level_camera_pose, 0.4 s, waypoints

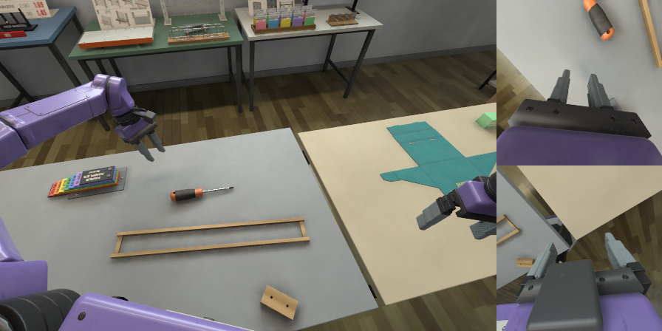R 416 430 180, 0 100 0, 98 0 -19, 94. L -298 524 465, 27 95 -17, -55 1 -83, 36. Base. Camera 1449, 0 79 62, 100 0 0
R604607295500600500598500481094 L425631366527595483445501417036 B500500500

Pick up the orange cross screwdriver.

L438629349577564494492500400050
